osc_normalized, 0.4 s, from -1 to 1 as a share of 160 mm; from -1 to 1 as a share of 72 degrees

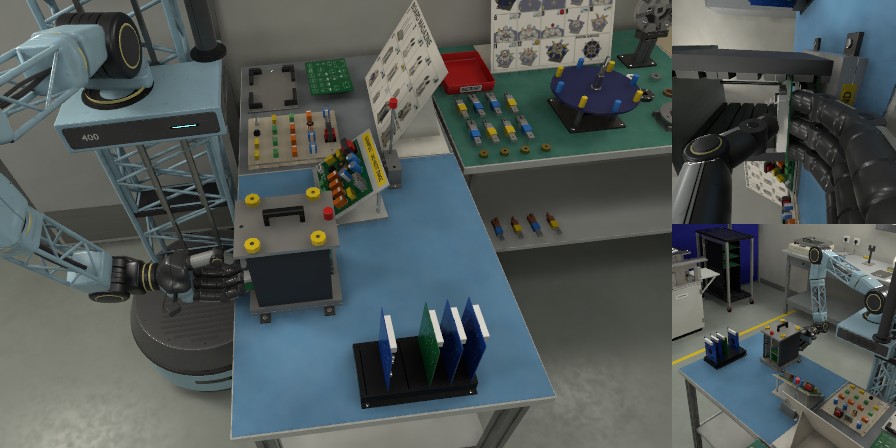R 442 236 74, 3 100 -6, -1 -6 -100, 7, tips 0 -17 175, 30 13 178, 0 14 177, -30 14 177. Base. Camera 1102 378 928, -66 7 -75, 14 99 -4

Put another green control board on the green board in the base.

[0.000, 0.000, 0.000, 0.000, 0.000, 0.000, 0.81, 0.000, -0.145, 0.057, 0.000, 0.097, 0.031, 0.000, 0.096, 0.027, 0.000, 0.099, 0.031, 0.000, 0.000, 0.000]
